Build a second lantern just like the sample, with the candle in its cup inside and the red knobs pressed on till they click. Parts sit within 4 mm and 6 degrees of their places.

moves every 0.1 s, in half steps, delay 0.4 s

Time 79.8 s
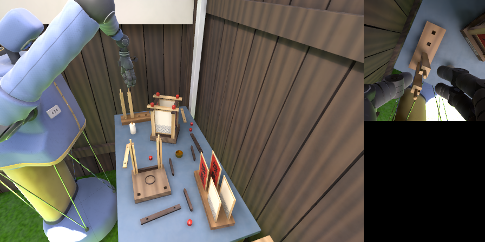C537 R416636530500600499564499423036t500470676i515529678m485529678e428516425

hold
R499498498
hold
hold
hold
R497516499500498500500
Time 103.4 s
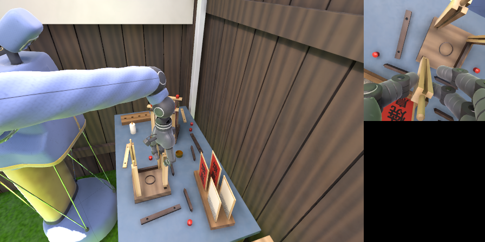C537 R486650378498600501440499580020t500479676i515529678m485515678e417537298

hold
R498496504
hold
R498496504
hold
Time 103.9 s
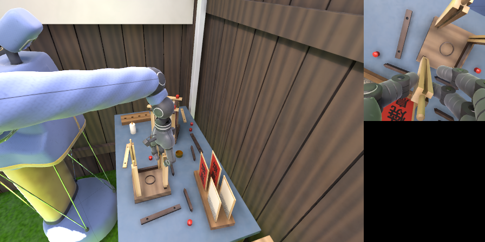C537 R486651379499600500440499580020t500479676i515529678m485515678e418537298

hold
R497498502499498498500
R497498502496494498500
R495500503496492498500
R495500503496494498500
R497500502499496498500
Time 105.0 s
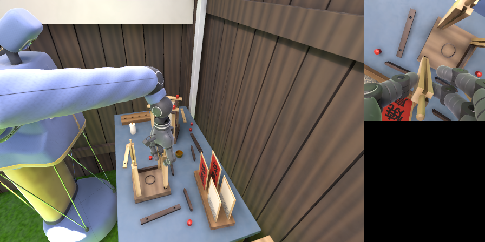C537 R485651379501600498435502576020t500479676i515529678m485515678e418536299

R494502499
R496502501
R497502502
R497502502
R498502501
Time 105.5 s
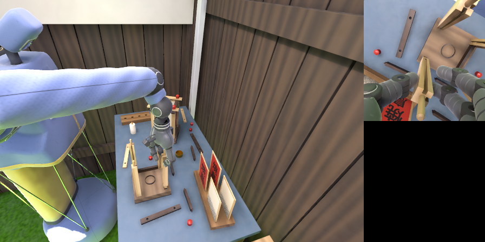C537 R485652379500600498435502576020t500479676i515529678m485515678e418536299

R498504501
R498496501
R497496502t500501500m500499501
Rt500502501m500499502
Rt500503501m500498502
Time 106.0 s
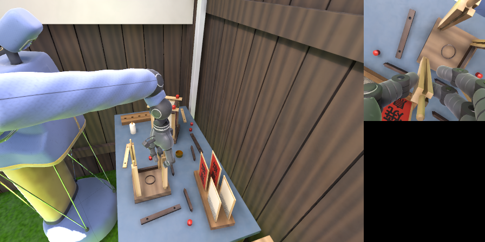C537 R485653378501600498435502576020t500479676i515529678m485515677e418537299

Rt500504500m500495501
Rt500505499m500493499
Rt500505497m500490495
R498494501
R498488501
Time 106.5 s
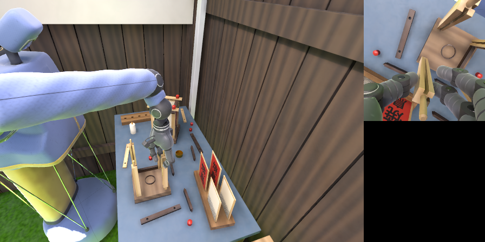C537 R485653379501600498435502576021t500479678i515529678m485517680e418537298

R498486504t500501499m500498498
Rm500496497
Rt500502499m500495496
R498498501t500504499m500492496
Rt500505499m500491496
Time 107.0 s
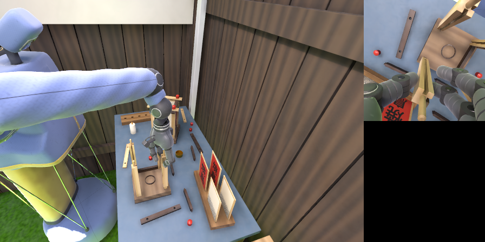C537 R485652378501600498435502576020t500479677i515529678m485516679e418537298

Rt500507499m500490497
hold
R498496504497500499500
R498496504493502500500
R498498504490502500500
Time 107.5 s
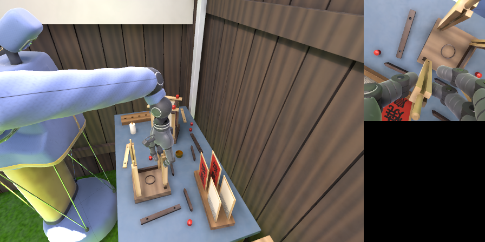C537 R485652378500600498435502576021t500479677i515529678m485516677e418537299

R501498504489502498500
hold
hold
hold
hold
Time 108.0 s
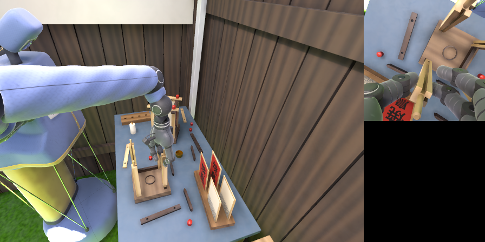C537 R485652379501600493436506577020t500479677i515529678m485516678e420535302

hold
R497500502
R496502501500498500500
R497502499
R498500501
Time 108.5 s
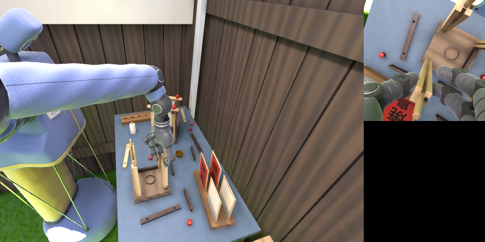C537 R485652378501600491437508577020t500479677i515529678m485516678e421534304

R497502502
R497504502
R499506503
R499506503
R497494502t500501499m500498501
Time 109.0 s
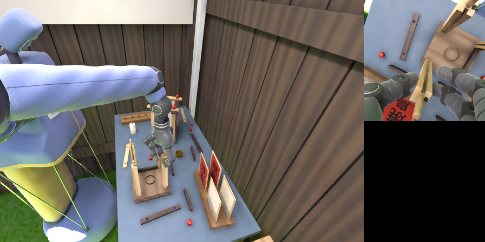C537 R485653378501600491436507576020t500479677i515529678m485516678e421535303

R496492501t500502498m500497501
Rt500503497m500496501
Rt500504497m500493499
Rm500491497
Rt500505498m500489494
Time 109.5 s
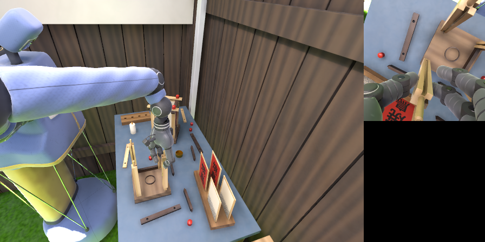C537 R485653378501600491436507576021t500479677i515529678m485517679e421535303

R499492503
R497486502
R497484502t500502502m500499499
Rt500503502m500498499
Rt500505502
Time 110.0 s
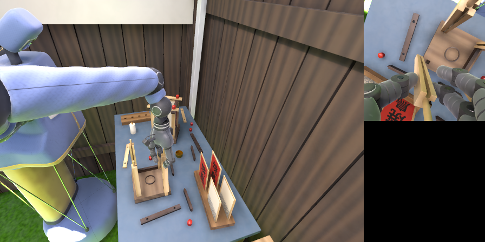C537 R485653378501600491436507576020t500479676i515529678m485515679e421535303

Rt500506501m500495499
Rt500507498m500493498
Rt500507496m500490498
R498496504503502501500
R499498503506502501500
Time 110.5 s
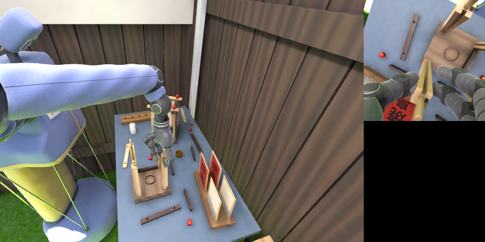C537 R485652378501600491436507576021t500479679i515529678m485517678e420534303

R499498503506502501500t500498498m500494497
R499498503506502501500t500497498m500492495
Rt500498497m500492495
Rt500501498m500492495
Rt500506499m500493497
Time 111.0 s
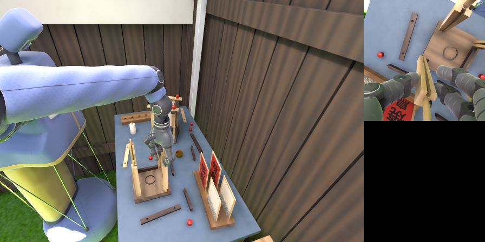C537 R485652378500600494437505577020t500481677i515529678m485517680e420535302

Rt500510500m500495499
R495496503
R491496508
R491496508t500502499m500499500
R495498506t500502499m500497500
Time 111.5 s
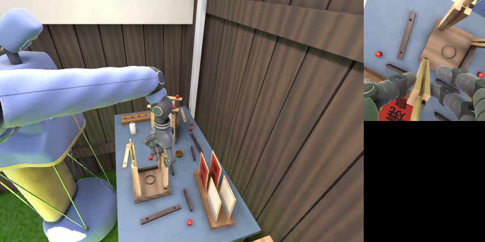C537 R485652379500600496437503578022t500476676i515529678m485513676e420537300

Rt500503498m500495500
Rt500504498m500493499
Rm500490497
R500498500503500501500t500505498m500489495
R502500496507500500500
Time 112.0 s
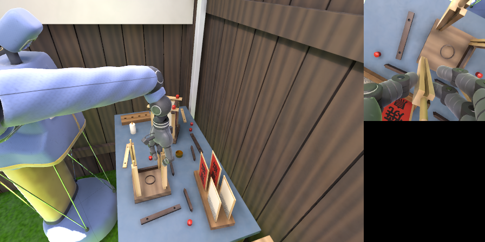C537 R484652380500600496437503578021t500479677i515529678m485517679e420536301

R505500494510502500500
R502500496
R500502500503500501500t500502500m500499499
R498504504t500504500
R498504504t500505500m500497498
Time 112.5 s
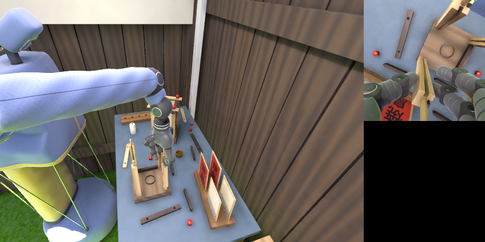C537 R485652379500600499437501578021t500479676i515529678m485515679e419538298

R497504502t500506500m500495498
R498506501t500506499m500492497
R498508501t500506498m500489497
R497496502
hold
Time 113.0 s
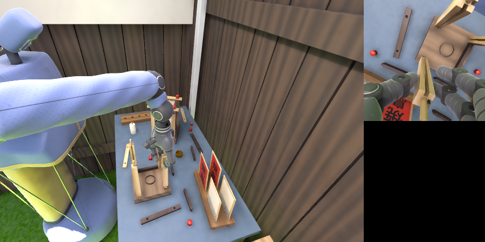C537 R485654379499600502438498578021t500480677i515529678m485517679e418540296

Rt500499498m500496499
Rt500499497m500494498
Rm500493497
Rt500502497m500491496
Rt500507499
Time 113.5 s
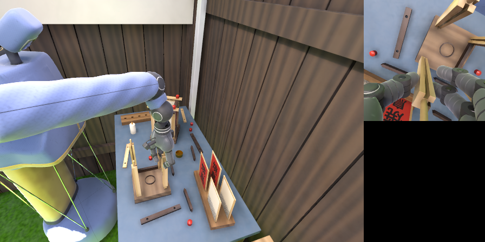C537 R485654379499600502438498578020t500480678i515529678m485517679e418541296

Rt500512500m500492497
Rt500513500m500493498
hold
Rm500490497
Rm500486495
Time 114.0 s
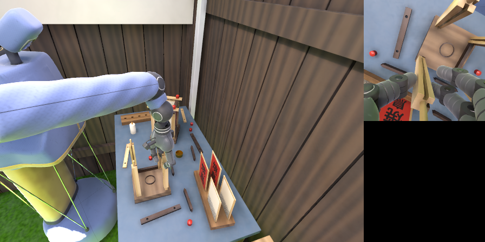C537 R485654379499600502438498578021t500478676i515529678m485514678e419541296

hold
hold
hold
hold
R498494501
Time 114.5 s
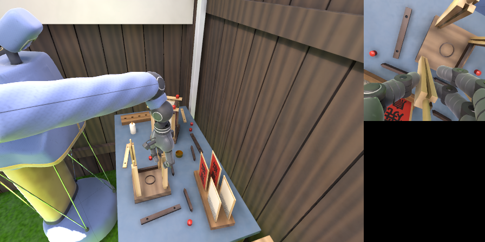C537 R485654379499600502438498578019t500482678i515529678m485518679e419541296

R499490503500498500500
hold
R498494504500496500500
hold
hold
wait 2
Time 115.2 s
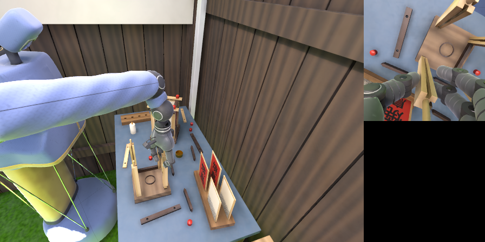C537 R485653379499600502437498577019t500482678i515529678m485518679e418540296

R499498503
R499500503
R498502501
R498502501
R498502501
R498504501
R498506501
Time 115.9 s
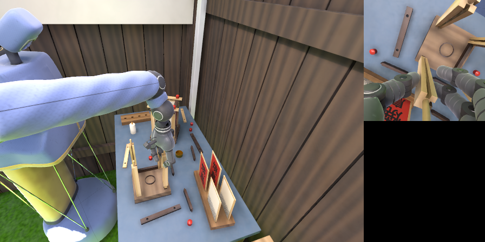C537 R486654379499600502436498577019t500482678i515529678m485518679e419540296

R498506501
R498508501
R497508499
R497508499
R497506499
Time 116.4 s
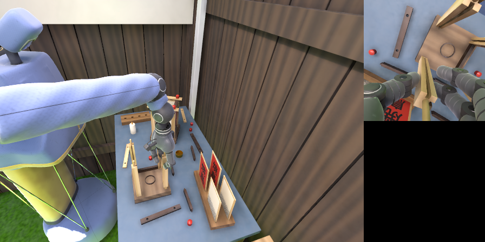C537 R486656379499600502436498577019t500482678i515529678m485518679e419542296

R498508501
R498508501
R497508502
R497504502
hold
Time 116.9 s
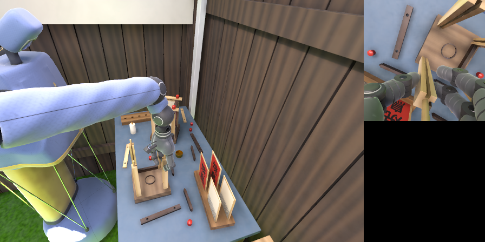C537 R486658378499600502436498577019t500482678i515529678m485518679e420543295

hold
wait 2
Rt500504499m500498499
Rt500499500m500499500
Rt500498500i500502500m500501500
Rt500497500i500503500m500502500
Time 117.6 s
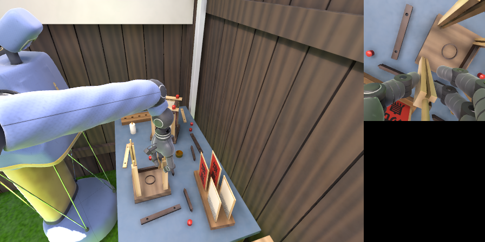C537 R486660378499600502436498577019t500482678i515529678m485518679e421544295

Rt500497500i500505500m500503500
Rt500489499i500508500m500510499
Rt500490499
Rt500494499i500502501m500506499
Rt500499499i500498500
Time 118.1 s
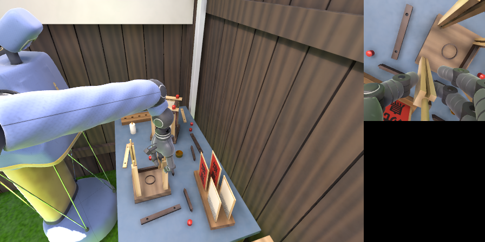C537 R486660378499600502436498577024t500479678i515531678m485520680e420544295

Ri500495500
Ri500494500
Ri500493500
hold
hold
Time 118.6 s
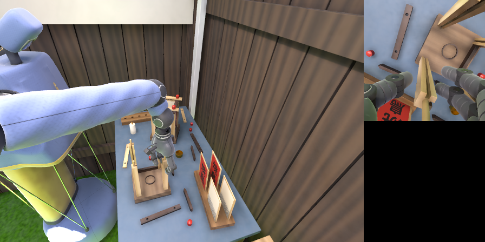C537 R486660378499600502436498577039t500470677i515535678m485529679e420544295

Ri500499500m500499500
R498486501
R497466502e492484506
R498440504e485472506
R498416504e479464508
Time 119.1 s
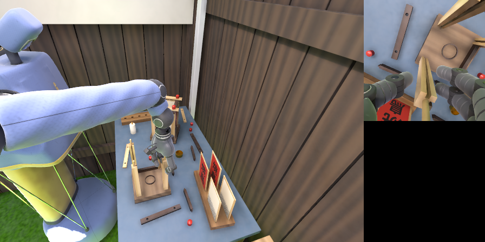C537 R486660378499600502436498577035t500470677i515528678m485529679e420544295

R499402503500498500500e475458510
R503400501498494501500
R512418499498486501500e483456521
R524452496498474501500e488454532
R530478494498466501500e496464532
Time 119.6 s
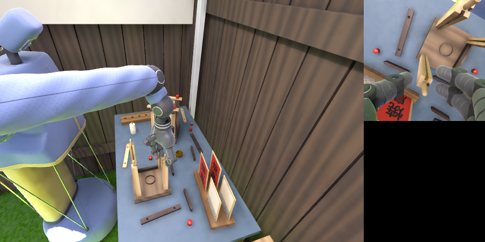C537 R486646378499600502436498577035t500470677i515528678m485528678e417538296

R531492493500464500500e505482525
R530498491500462500500
R529504489500462500500
R529508489500464500500
R530510491499464498500
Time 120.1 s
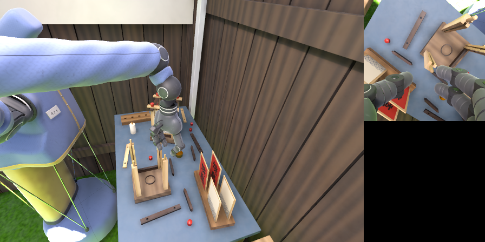C537 R491631377498600501421498561035t500470677i515528678m485528678e412526303

R529514492499464498500e524516510
R529518492499464498500
R530526491500464500500
R530530491500464500500
R530538491499464498500
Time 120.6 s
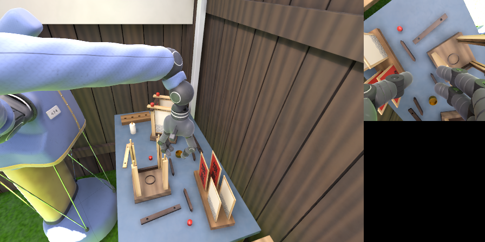C537 R500634373497600501404497529035t500470677i515528678m485528678e415525307

R530544491499464498500
R529560492497466499500
R527578493499468498500e542552500
R520594494500472500500e547582480
R514600495500482500500e543584478
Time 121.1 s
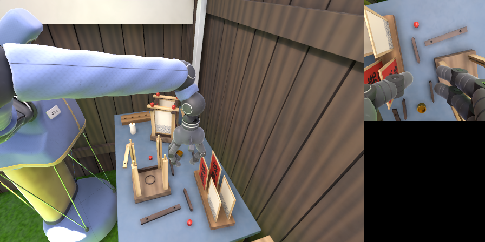C537 R509643370496600500400496495035t500470677i515528678m485528678e422528311

R508602497499490498500e540586477
R499602503e536590475
R497602502e531580481
R496602501e526566492
R498588501e521562492
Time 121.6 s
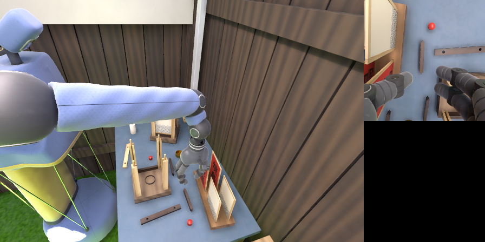C537 R516668368495600498404495471035t500470677i515528678m485528678e433543311

R497566502e517566486
R497540502e510554483
hold
R498500501
hold
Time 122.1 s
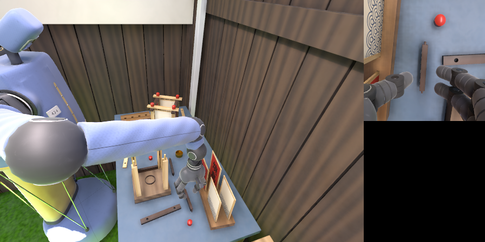C537 R516694368496600498405495470035t500470677i515528678m485528678e441562307

hold
R498508501502502499500t500501500i500499500m500498500
R498520501503502501500t500505499i500497500m500496499
R497528502t500501500i500499500m500498500
R498528504t500505499i500497499m500496499
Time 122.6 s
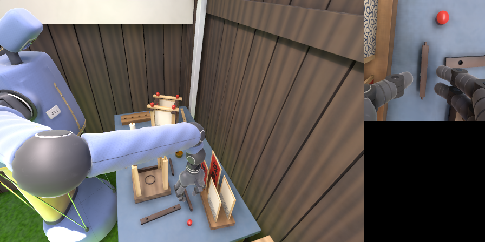C537 R516698368496600498405496470035t500470677i515528678m485528678e442569305

R498522504t500501500i500498500m500499500
R498514501t500503499m500498499
R498506501t500499500m500501500
hold
Rt500499501
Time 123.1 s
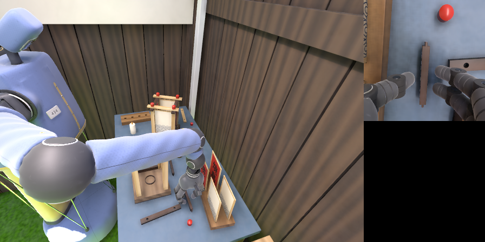C537 R516705368496600499404496471028t500474676i515525678m485524678e443573305

hold
Rt500503500i500496500m500497500
Rt500505500m500496500
Rt500505500i500495500
Rt500504500i500495500m500496500
Rt500505500i500495500m500496500
Rt500505500i500495500m500496500
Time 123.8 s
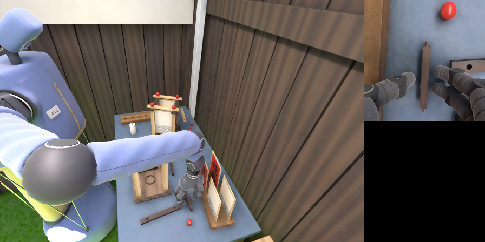C537 R516707368496600499404496471027t500474677i515524678m485524678e443574305

Rt500505500i500495500m500496500
Rt500505500i500495500m500496500
Rt500499500i500501500m500496500
Rt500502499i500498499m500499500
Rt500506498i500495498m500497499
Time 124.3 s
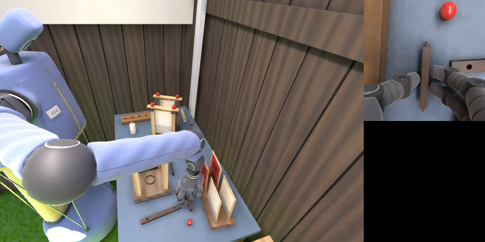C537 R516707368496600499404496471012t500482676i515516678m485518678e443574305

Rt500510496i500492497m500495498
Rt500510496m500494497
Rt500510496i500492497m500493497
hold
hold
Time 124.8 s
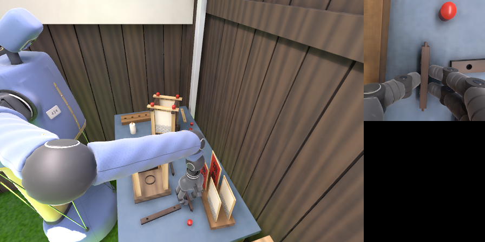C537 R516707368496600499404496471009t500484677i515515678m485516678e443574305

R498474501
R498448501
R497420502
R497402502e484454501
R499392503e482444505
